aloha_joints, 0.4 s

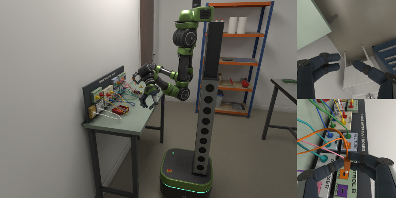R joints 7 -7 115 30 -75 -54, 566 -116 1039, 71 69 -11, 0 16 99, 7, tips 0 -12 129, 12 12 131, -12 12 131. L joints 43 -5 136 -53 -115 -99, 252 518 1052, 10 28 -95, -85 52 7, 26, tips 0 22 129, 12 -21 131, -12 -21 130. Torso joints 702. Base. Camera -28 1545 1544, 24 -90 -37, -97 -26 0
[0.756, -0.093, 2.369, -0.925, -2.008, -1.732, 0.20, 0.000, 0.022, 0.129, 0.012, -0.021, 0.131, -0.012, -0.021, 0.130, 0.117, -0.127, 2.000, 0.528, -1.309, -0.935, 0.06, 0.000, -0.012, 0.129, 0.012, 0.012, 0.131, -0.012, 0.012, 0.131, 0.702, 0.000, 0.000, 0.000]

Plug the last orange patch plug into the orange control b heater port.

[0.757, -0.094, 2.370, -0.925, -2.008, -1.732, 0.20, 0.000, 0.021, 0.129, 0.012, -0.021, 0.131, -0.012, -0.021, 0.130, 0.287, 0.190, 1.518, 0.950, -1.537, -1.526, 0.00, 0.000, -0.009, 0.127, 0.012, 0.009, 0.129, -0.012, 0.008, 0.129, 0.702, 0.000, 0.000, 0.000]
